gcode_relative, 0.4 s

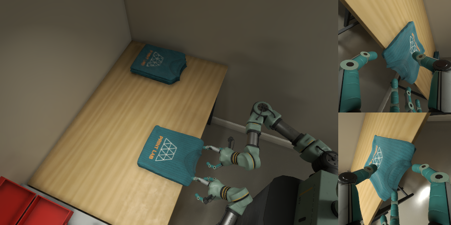R 540 -142 103, 77 -13 -62, -62 6 -78, 88, tips 0 -52 147, 45 26 147, -45 26 147. L 541 36 104, 78 -13 -62, 62 -6 78, 88, tips 0 52 146, 45 -26 147, -45 -26 147. Base. Camera 517 396 1297, 23 -49 -84, -92 -39 -3

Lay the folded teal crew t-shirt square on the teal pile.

T1 G91 G1 X-5.7 Y-8.8 Z-17.9 A-1.0 B-7.8 C-1.4 S88.2
T2 G91 G1 X-6.7 Y-9.6 Z-17.7 A-0.9 B-7.4 C-1.3 S88.3
